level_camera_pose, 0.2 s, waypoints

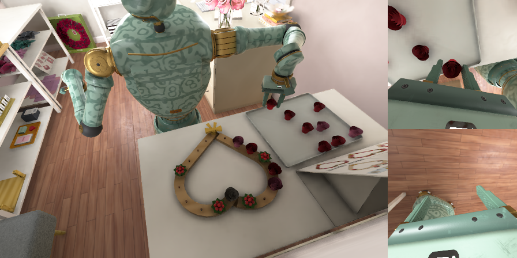R -657 699 808, -10 98 16, -50 -18 85, 110. L 291 538 566, 0 100 0, -98 0 21, 46. Base. Camera 1398, -5 77 64, 100 6 0
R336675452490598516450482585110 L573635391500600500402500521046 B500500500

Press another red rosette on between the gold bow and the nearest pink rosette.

R336675452491598516450481585110 L565629386500600501401500511034
